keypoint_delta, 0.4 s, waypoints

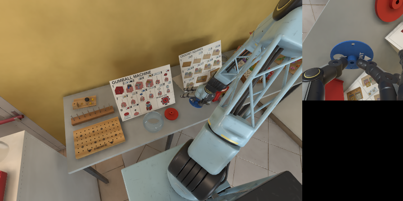R 320 813 618, -9 96 28, -86 -22 46, 18, tips 0 -23 176, 30 106 171, 0 18 178, -30 108 170. Base. Camera 921, 0 80 60, 100 0 0

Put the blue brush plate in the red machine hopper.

R517453517477503472522511478t500506498i500489505m500491497r500500500 B500500500
